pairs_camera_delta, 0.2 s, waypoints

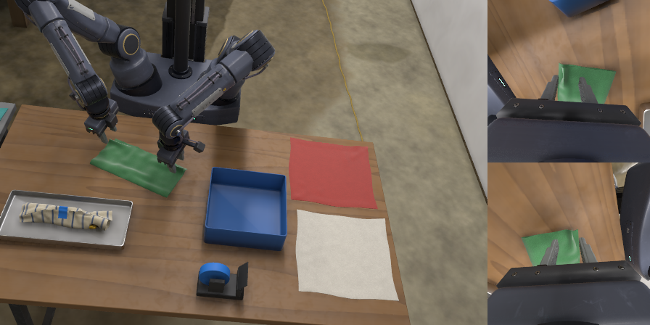R -429 -91 1645, -1 49 87, 42 -79 45, 40. L -207 1 1596, -1 50 87, -43 78 -45, 40. Base. Camera 1248, 12 -68 -73

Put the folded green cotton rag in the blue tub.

R: position x=+0 y=+4 z=-8 rotation rx=-2.0 ry=-3.4 rz=-2.6 grip=+6 | L: position x=+0 y=-5 z=+0 rotation rx=-1.5 ry=-3.9 rz=-2.5 grip=+7 | base forward=+0 left=+0 turn_left=+0.0
